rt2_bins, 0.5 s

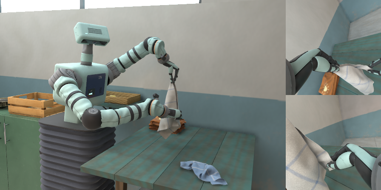R 560 50 993, -14 87 -48, 99 16 0, 0, tips 13 31 106, 18 41 105, 4 42 107. L 515 106 1171, 0 -1 -100, -68 -73 0, 0, tips 13 -36 106, 20 -41 105, 4 -41 107. Base. Camera 926 -1256 1324, -39 91 -16, 92 40 3

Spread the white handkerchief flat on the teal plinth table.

0 121 116 135 96 118 127 255 128 128 128 128 128 128 128 128 128 124 137 124 128 128 89 253 128 128 128 128 128 128 128 128 128 128 128 128
